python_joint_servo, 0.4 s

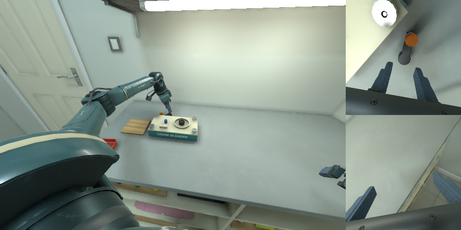R joints 92 52 -84 136 -129 99 -86, 451 -203 153, 69 -18 -70, -26 -96 -1, 110. L joints 78 60 -71 62 -91 79 -30, 577 471 65, 27 -15 -95, 50 87 0, 41. Torso joints 332. Base. Head 39 34. Camera 99 55 439, 65 52 -56, 62 -78 0
right.servo_j([1.603, 0.909, -1.471, 2.369, -2.258, 1.726, -1.501])
right.gripper.move(0.110)
left.servo_j([1.369, 1.041, -1.236, 1.076, -1.582, 1.383, -0.522])
left.gripper.move(0.041)
torso.move(0.332)
base.move(0.000, 0.000, 0.000)
head.move(0.673, 0.589)

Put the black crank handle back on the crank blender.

right.servo_j([1.604, 0.909, -1.471, 2.370, -2.258, 1.727, -1.500])
left.servo_j([1.292, 1.013, -1.244, 1.034, -1.574, 1.302, -0.551])
head.move(0.671, 0.588)
